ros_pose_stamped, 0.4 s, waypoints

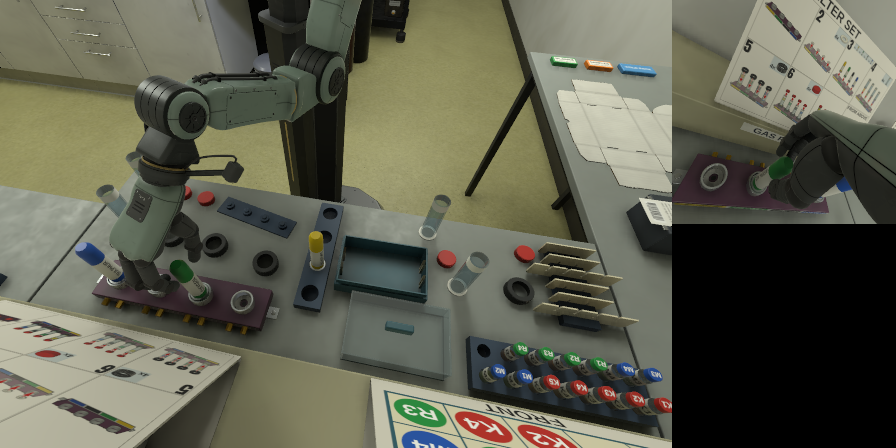R 218 -647 143, 2 -1 -100, 20 -98 2, 37, tips 19 28 149, 31 84 150, 8 84 150, -13 48 77. Base. Camera 572 -648 622, -38 43 -82, 73 68 2
pose: {position: {x: 0.2181, y: -0.6471, z: 0.1430}, orientation: {x: 0.995, y: 0.101, z: 0.010, w: 0.008}}
gripper: {position: 0.0374}
thumb: {thumb_x: 0.0190, thumb_y: 0.0277, thumb_z: 0.1486}
index: {index_x: 0.0307, index_y: 0.0844, index_z: 0.1501}
middle: {middle_x: 0.0083, middle_y: 0.0840, middle_z: 0.1496}
ring: {ring_x: -0.0133, ring_y: 0.0481, ring_z: 0.0769}
base: {forward: 0.0000, left: 0.0000, turn_left: 0.000}

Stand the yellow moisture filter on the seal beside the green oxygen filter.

pose: {position: {x: 0.2275, y: -0.6311, z: 0.1887}, orientation: {x: 0.995, y: 0.101, z: 0.010, w: 0.009}}
gripper: {position: 0.0368}
thumb: {thumb_x: 0.0191, thumb_y: 0.0285, thumb_z: 0.1486}
index: {index_x: 0.0306, index_y: 0.0837, index_z: 0.1504}
middle: {middle_x: 0.0083, middle_y: 0.0844, middle_z: 0.1496}
ring: {ring_x: -0.0133, ring_y: 0.0482, ring_z: 0.0798}
base: {forward: 0.0002, left: 0.0000, turn_left: 0.000}
